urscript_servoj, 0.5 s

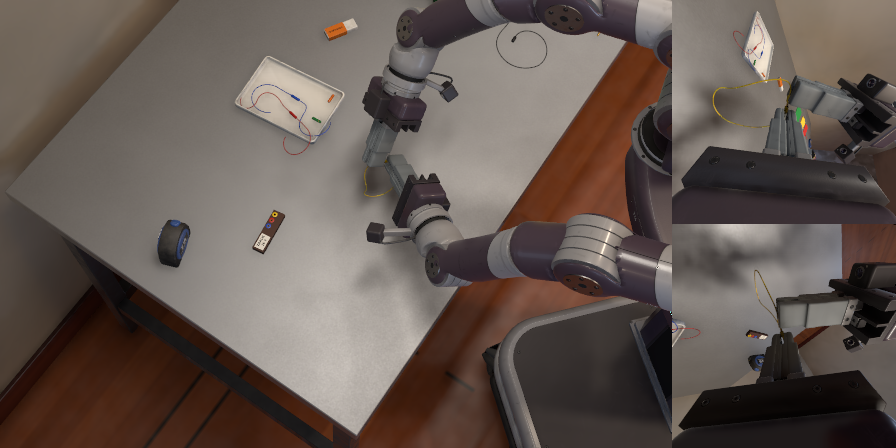R joints 36 19 60 63 58 50 -93, 490 -323 165, 44 48 -76, -32 87 37, 4. L joints -38 62 28 59 122 54 97, 456 -312 142, 11 -95 -29, -32 -31 89, 4. Torso joints 779. Camera 726 368 1590, -9 -38 -92, -97 24 0
servoj([0.6279, 0.3358, 1.0420, 1.1024, 1.0089, 0.8704, -1.6186]) # right
rq_move(245) # right
servoj([-0.6608, 1.0803, 0.4925, 1.0249, 2.1244, 0.9347, 1.6846]) # left
rq_move(245) # left
set_torso([0.779])

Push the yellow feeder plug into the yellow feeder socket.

servoj([0.6446, 0.3212, 1.0661, 1.1217, 1.0176, 0.8639, -1.6425]) # right
rq_move(255) # right
servoj([-0.6603, 1.0797, 0.4927, 1.0254, 2.1258, 0.9343, 1.6840]) # left
rq_move(255) # left
